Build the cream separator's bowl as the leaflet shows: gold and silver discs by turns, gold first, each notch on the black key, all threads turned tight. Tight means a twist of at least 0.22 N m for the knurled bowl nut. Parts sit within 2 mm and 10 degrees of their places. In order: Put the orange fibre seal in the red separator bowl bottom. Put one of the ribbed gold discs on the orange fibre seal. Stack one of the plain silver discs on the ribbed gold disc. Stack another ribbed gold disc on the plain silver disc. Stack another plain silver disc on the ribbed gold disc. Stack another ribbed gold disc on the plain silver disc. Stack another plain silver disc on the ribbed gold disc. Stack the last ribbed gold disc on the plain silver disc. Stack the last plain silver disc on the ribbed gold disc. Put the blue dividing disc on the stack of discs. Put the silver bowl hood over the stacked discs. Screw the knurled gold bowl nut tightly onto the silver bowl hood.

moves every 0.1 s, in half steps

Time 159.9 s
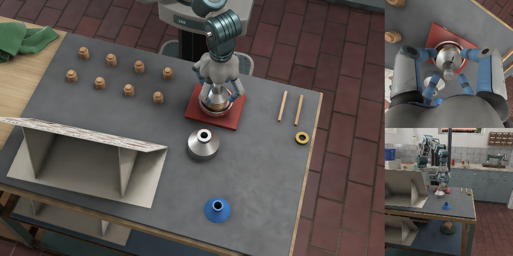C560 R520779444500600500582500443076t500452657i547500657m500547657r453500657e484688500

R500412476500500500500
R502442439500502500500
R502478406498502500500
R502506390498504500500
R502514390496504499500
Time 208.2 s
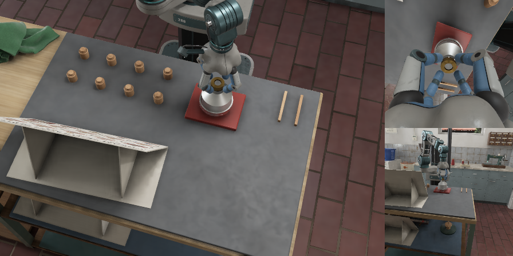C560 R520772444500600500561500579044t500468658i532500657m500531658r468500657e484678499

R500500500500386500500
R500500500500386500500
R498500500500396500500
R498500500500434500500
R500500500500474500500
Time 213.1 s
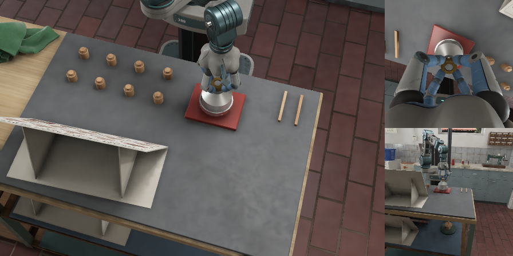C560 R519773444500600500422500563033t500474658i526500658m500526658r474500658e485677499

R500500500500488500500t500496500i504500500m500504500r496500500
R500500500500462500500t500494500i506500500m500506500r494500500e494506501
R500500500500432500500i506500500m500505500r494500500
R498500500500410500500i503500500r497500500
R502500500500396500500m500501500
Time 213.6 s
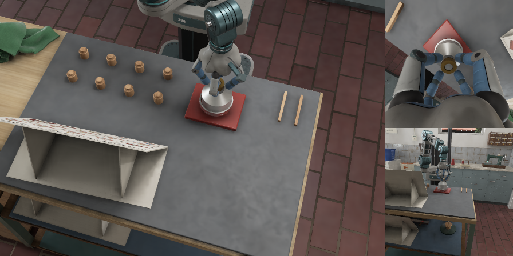C560 R519773444500600500403500523045t500468658i532500658m500532658r468500658e484678499

R502500500500390500500t500500499m500500499r501500500
R498498500500390500500
R498500500500390500500
R500500500500390500500
R500500500500390500500
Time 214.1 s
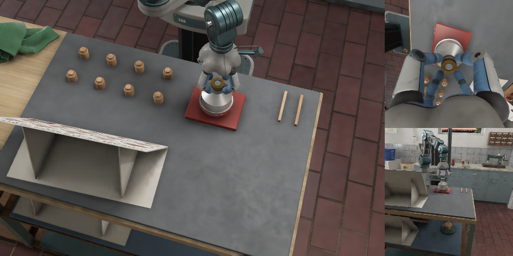C560 R519773444500600500435500424045t500468657i532500658m500532657r469500658e484678499

R500500500500390500500
R500500500502390500500
R500500500502390500500
R500500500500390500500
R500500500500390500500
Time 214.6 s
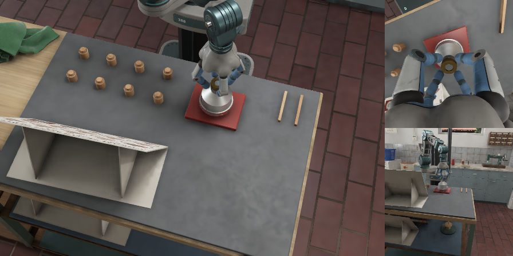C560 R519773444500600500520500402045t500468657i532500658m500532657r469500658e484678499

R500500500500390500500
R502500500500390500500
R500500500500390500500
R500500500500390500500e496506503
R500500500500390500500
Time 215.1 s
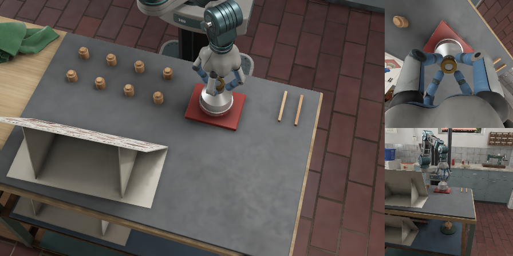C560 R520773444500600500593500464045t500468657i532500658m500532657r469500658e484678499

R500500500500390500500
R500498500500390500500
R500500500500390500500
R498500500498390500500
R500500500498398500500
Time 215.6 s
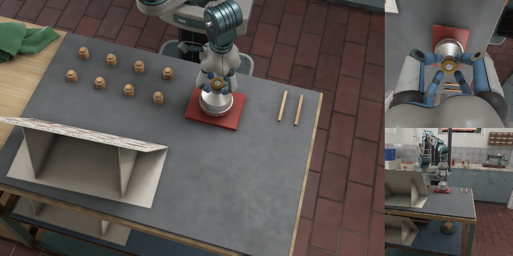C560 R519773444500600500574500567045t500468657i532500658m500532657r469500658e484678499

R500500500500434500500
R500500500500474500500
R500500500
hold
hold
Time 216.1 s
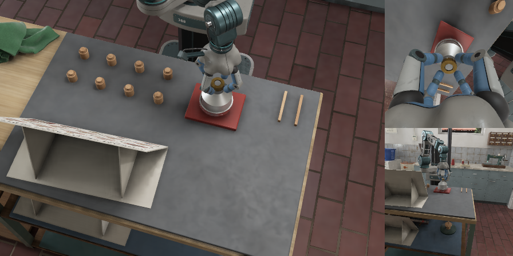C560 R519773444500600500560500580045t500468657i532500658m500532657r469500658e484678499

R500500500500502500500t500511500i487500499m500489500r512500500
R500500500500504500500
R500500500500506500500t500511500i487500500m500488500r513500500
R500500500500512500500t500502499i496500498m500497499r505500498
R500502500500538500500t500507496i487500493m500489494r513500493
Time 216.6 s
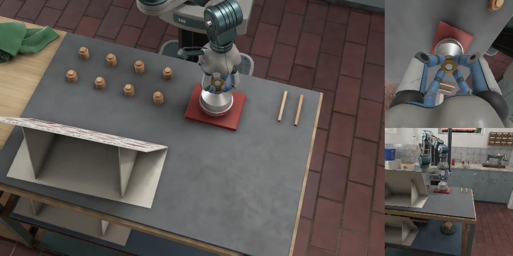C560 R519772444500600500564500577032t500475659i526500660m500526659r475500660e484678499

R500502500500568500500t500513493i479500488m500481489r521500488
R500500500500596500500t500514493i477500488m500478489r523500488
R500500500500612500500m500479489
R500500500500620500500m500480490
R500500500500622500500e498504500
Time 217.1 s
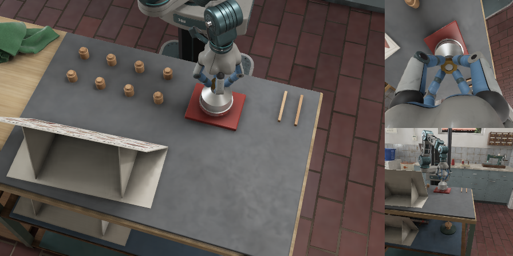C560 R519773444500600499600500492030t500476657i525500658m500525657r476500658e484678499

R500500500500622500500
R500500500500622500500
R500500500502622500500
R500498500500622498500
R500498500500622498500
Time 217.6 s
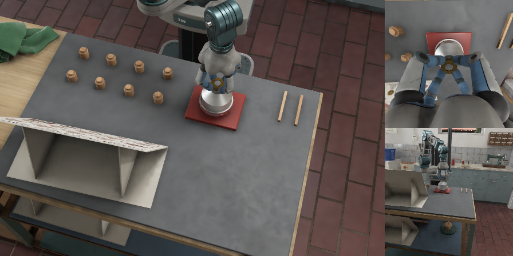C560 R519773444500600500537500407030t500476657i525500658m500525657r476500658e484678499

R500500500500618500500
R500500500500596500500
R500498500500568500500
R500498500500548500500
R500500500500536500500
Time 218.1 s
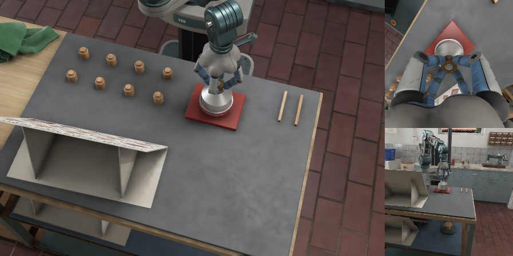C560 R519773444500600500472500404030t500476657i525500658m500525657r476500658e484678499

R500498500500530500500
R500498500500530500500
R500500500500530500500
R500498500500530498500
R500498500500530500500
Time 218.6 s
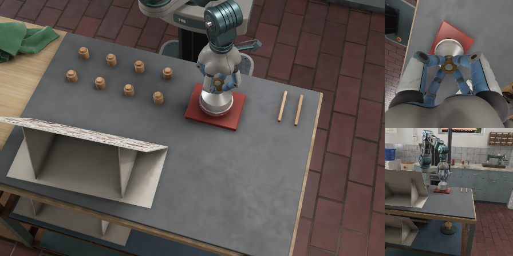C560 R519773444500600500444500417030t500476657i525500658m500525657r476500658e484677499

R500500500500530500500
R500500500500530500500
R500498500500530500500
R500498500500530500500
R500498500500530500500
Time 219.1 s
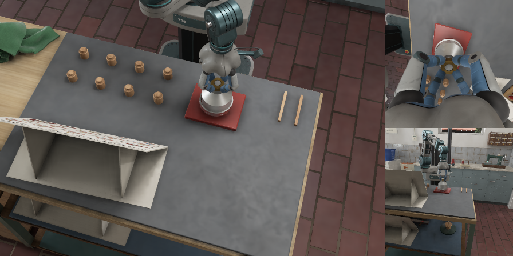C560 R519773444500600500424500435030t500476657i525500658m500525657r476500658e484677499

R500498500500522500500e496506501
R500498500500516500500
R500498500500512498500
R500500500500512500500
R500498500500512500500
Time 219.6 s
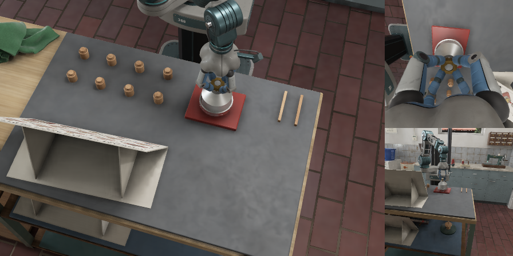C560 R519773444500600500417500445030t500476657i525500658m500525657r476500658e484678499

R500498500500512500500
R500500500500500500500
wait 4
Rt500512495i479499490r522499489
Rt500506498i490500496m500491496r511500495
Rt500499500i501500500m500501500r499500500
Rt500498500i502500500m500502500r498500500
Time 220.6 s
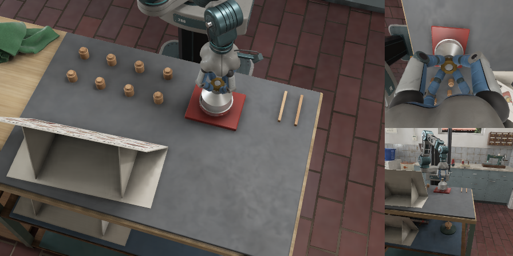C560 R519773444500600500416500445033t500474657i526500658m500526658r474500658e484678499

Rt500496500i504500500m500504500r496500500
Rt500488499i512500499m500511499r487500499
Rt500481500i519500500m500518500r480500499
Rt500486500i515500500m500515500r485500499
hold
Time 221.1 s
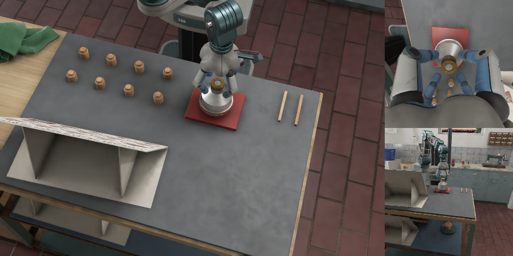C560 R519773444500600500416500446068t500456657i543500658m500543658r456500657e484678499

Rm500503500r498500500
hold
R500484500
R500462500
R501436506
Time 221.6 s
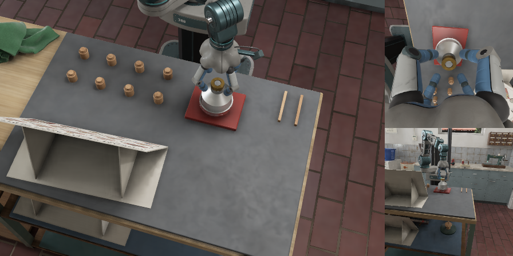C560 R519768444500600500416500446070t500456657i545500658m500544657r455500657e483677500

R505418515
R509414531
R514424548
R515442552
R511458543
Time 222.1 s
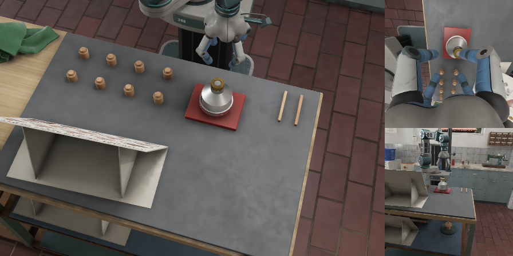C560 R522749454500600499416500446070t500456657i545500658m500544657r455500657e478675510

R506476525
R504490510
hold
hold
hold
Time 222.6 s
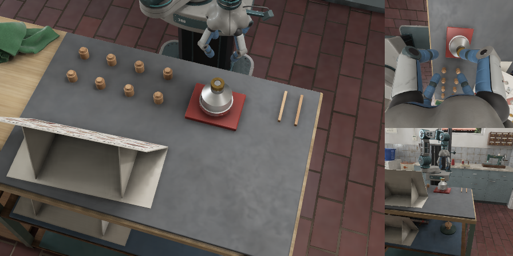C560 R523747456500600500416500446070t500456657i545500658m500544657r455500657e477674511

hold
hold
hold
hold
hold
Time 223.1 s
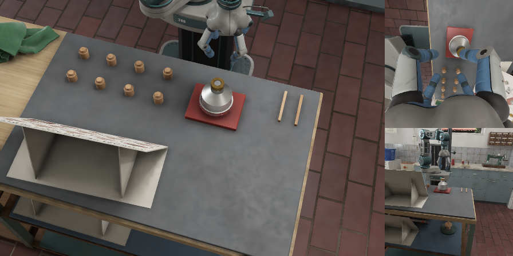C560 R523747456500600500416500446070t500456657i545500658m500544657r455500657e477674511

hold
hold
hold
hold
hold
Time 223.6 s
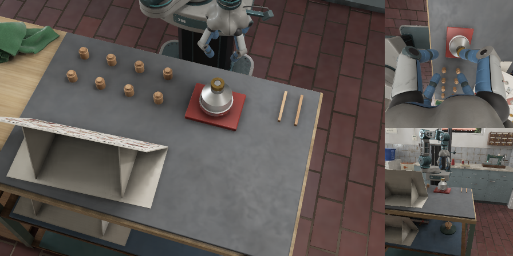C560 R523747456500600500416500446070t500456657i545500658m500544657r455500657e477674511

done
